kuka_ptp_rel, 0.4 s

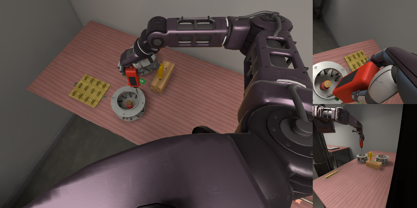R joints 70 46 -86 113 75 -49 -2, 445 -44 322, 1 0 -100, 36 93 1, 36, tips 12 15 104, 18 63 105, 3 64 105, -11 62 103, -23 59 92. Torso joints 910. Base. Head -20 67. Camera 106 -22 787, 37 -13 -92, -34 -94 0

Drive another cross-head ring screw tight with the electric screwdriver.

PTP_REL {A1 -1.22, A2 -5.48, A3 1.37, A4 -6.53, A5 -11.06, A6 -1.83, A7 16.67}
GRIP(20.5)
